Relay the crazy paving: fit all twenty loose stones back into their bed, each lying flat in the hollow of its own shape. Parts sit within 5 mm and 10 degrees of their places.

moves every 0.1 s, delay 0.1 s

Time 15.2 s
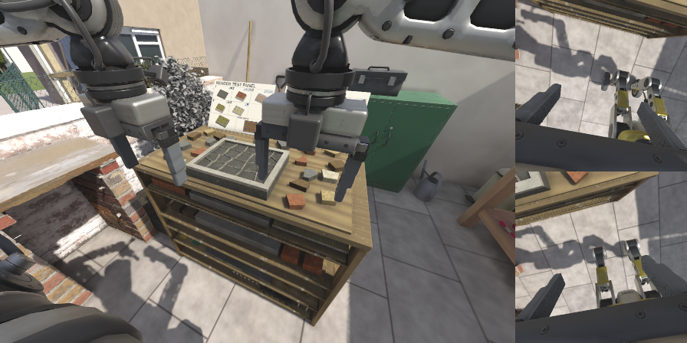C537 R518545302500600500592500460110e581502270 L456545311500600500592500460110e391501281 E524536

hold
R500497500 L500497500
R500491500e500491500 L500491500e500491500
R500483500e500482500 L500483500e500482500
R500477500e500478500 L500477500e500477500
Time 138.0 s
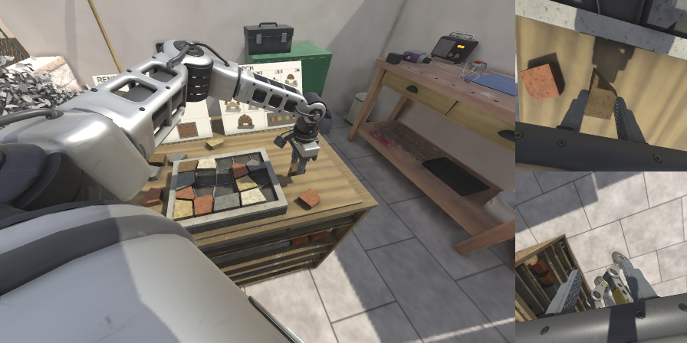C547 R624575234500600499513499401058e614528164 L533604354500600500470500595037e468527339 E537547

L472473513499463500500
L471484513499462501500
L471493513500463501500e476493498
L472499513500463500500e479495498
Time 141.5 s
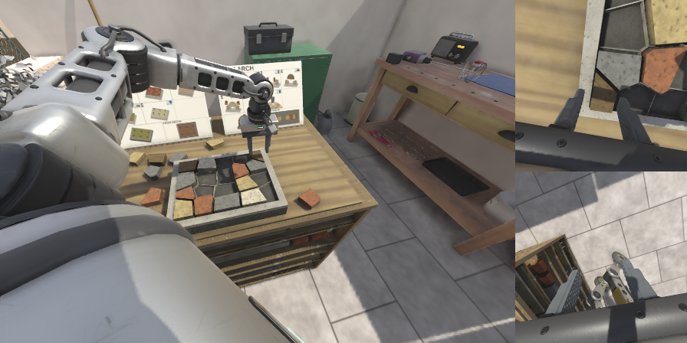C547 R624574234500600499513499401058e614528164 L503599367500600500401500485050e440522337 E537547

L538494466500529500500
L542498462499532501500
L544502460499533501500e538497503
L545506460500533500500e541498501
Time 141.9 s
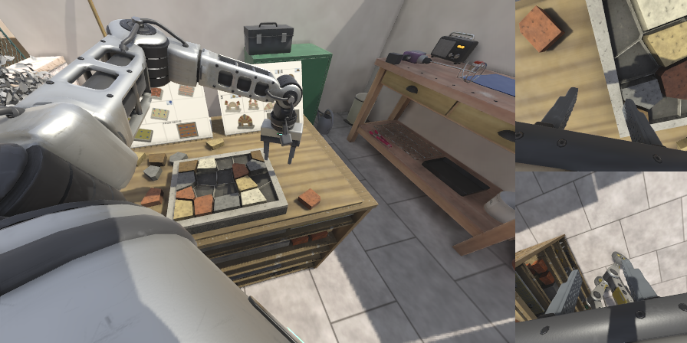C547 R624575234500600499513499401058e614528164 L520597351499600500404499530065e451520339 E537547

L543510461500533499500
L541513463499531499500
L534513469499525500500
L524510478500518500500
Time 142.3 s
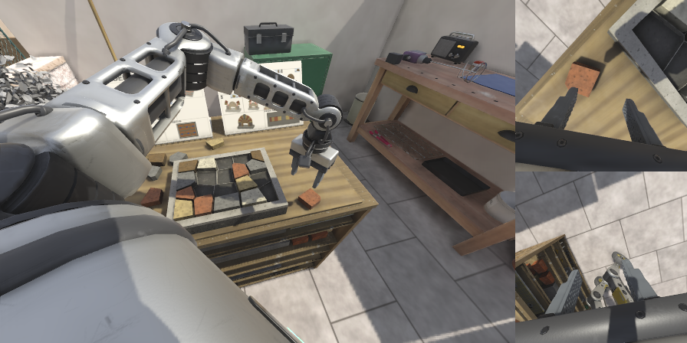C547 R624574234500600499513499401058e614528164 L539601334499600500429500571065e469521339 E537547

L514506488500511499500
hold
hold
L500500500
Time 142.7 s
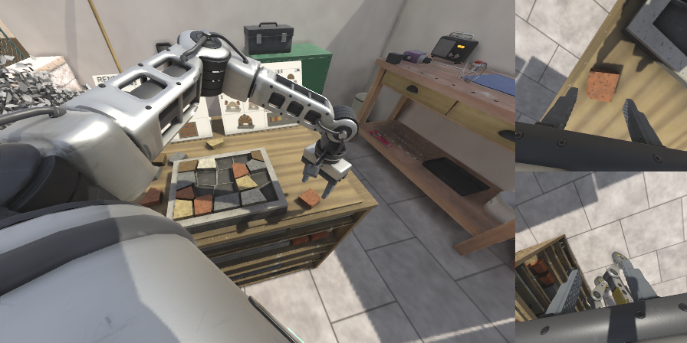C547 R624574234500600499513499401058e614528164 L544603330500600500440500580065e477523337 E537547

hold
L500505500
L499514500
L499521500501500500500
L500525500
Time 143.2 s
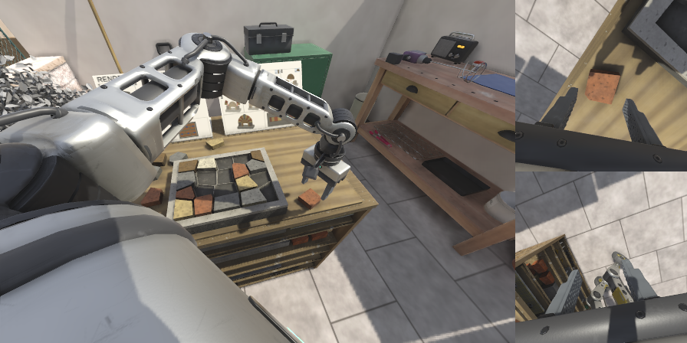C547 R624574234500600499513499401058e614528164 L544606330500600500440500580065e477525338 E537547

L501523500
L500517500
L500510500
L500504501
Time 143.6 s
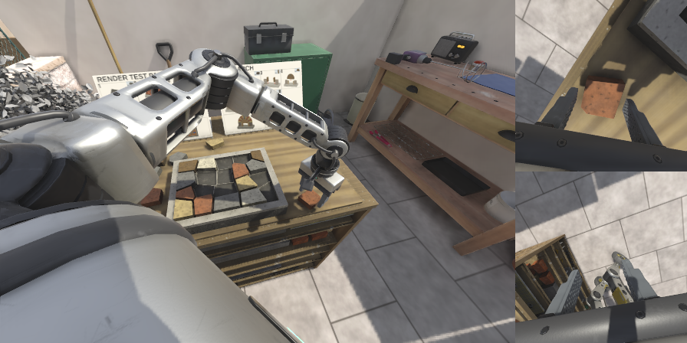C547 R624574234500600499513499401058e614528164 L544616330500600500440500580065e479531337 E537547

L500501500500501500460
L500500500500501500460
L500500500500500500460
L500500500500500500490
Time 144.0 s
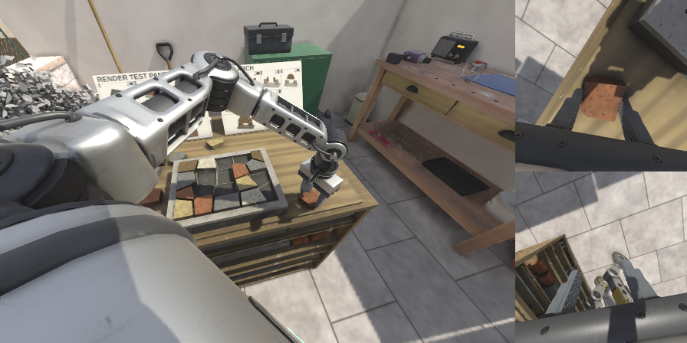C547 R624574234500600499513499401058e614528164 L544617330500600501440500580051e480531337 E537547

L500496500500500500490
L499489500500500500490
L494478503500501500500
L484467508500502500500e478479505
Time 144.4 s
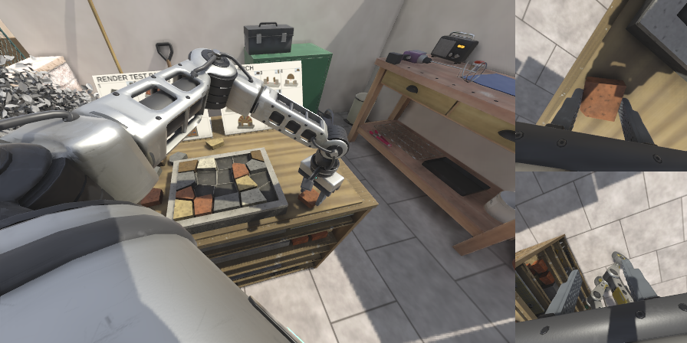C547 R624574234500600499513499401058e614528164 L543612330500600501441499581051e477528338 E537547

L470462513500504500500e463475506
L456462519500507500500e451475504
L447469523499509501500
L444479525499509500500
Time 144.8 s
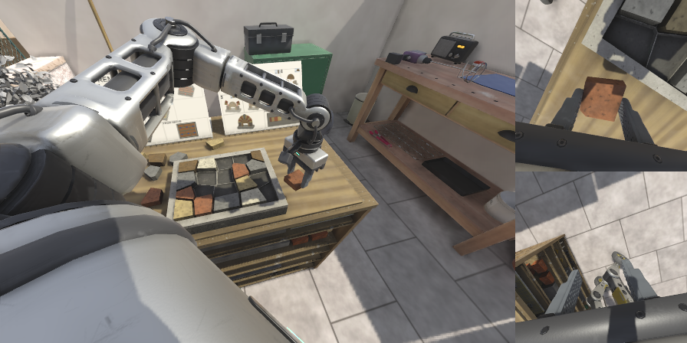C547 R624574234500600499513499401058e614528164 L525596338500600501449500586051e457518339 E537547

L442490525500509500500
L442497526500509501500
L442502526500509501500
L442505526500509501500
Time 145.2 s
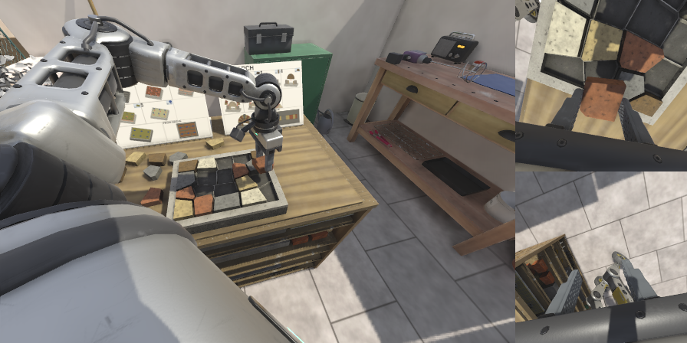C547 R624574234500600499513499401058e614528164 L503594348500600500460500591051e437519336 E537547

L444507525500509500500e457509480
L447508524500509500500e464508480
L455507520500507501500e473507483
L468504515500505501500
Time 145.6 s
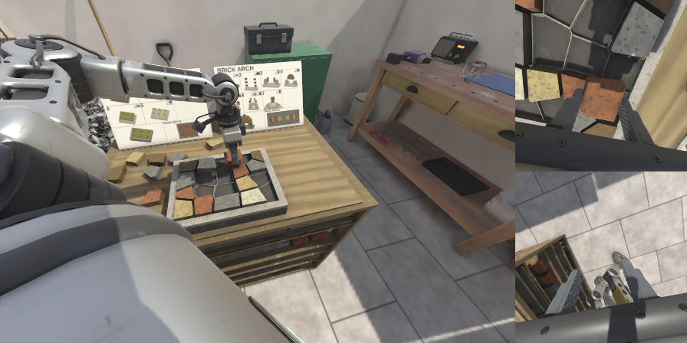C547 R624574234500600499513499401058e614528164 L478597359501600500472500596051e417524327 E537547

L482502509501503500500
L493501503
hold
hold
